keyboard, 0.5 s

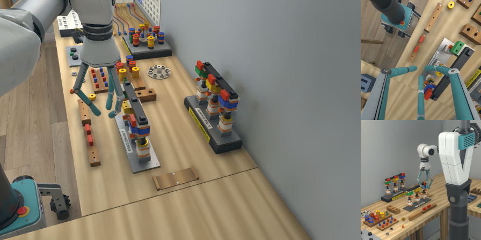R -154 472 570, -2 100 -1, 93 2 36, 24, tips 0 -19 200, 16 9 199, -16 10 199. Base. Camera 630, 5 65 76, 100 -8 0

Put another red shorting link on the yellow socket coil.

> a39 f75 w14 l1 z6 thumb 0 -3 -1 index 3 1 0 middle -3 1 0
